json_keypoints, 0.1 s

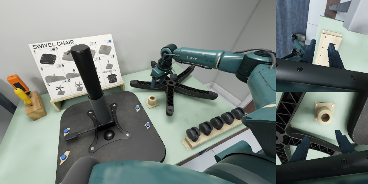R 547 -332 156, 15 10 -98, -29 96 5, 62. L 197 473 160, 0 0 -100, 100 0 0, 30. Base. Head -22 44. Camera 105 -31 590, 67 -28 -69, -38 -92 0
{"right": {"points": [528.3, -344.3, 274.2, 558.5, -371.4, 154.1, 534.7, -293.3, 158.3]}, "left": {"points": [197.1, 472.6, 280.2, 222.3, 472.8, 160.3, 172.5, 472.8, 160.2]}, "base": [0.0, 0.0, 0.000], "head": [-0.391, 0.763]}

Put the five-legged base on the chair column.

{"right": {"points": [565.7, -372.3, 252.2, 579.9, -409.2, 131.8, 562.6, -329.2, 133.0]}, "left": {"points": [197.2, 472.6, 280.2, 222.4, 472.7, 160.3, 172.6, 472.7, 160.2]}, "base": [-0.2, 0.1, 0.000], "head": [-0.389, 0.764]}
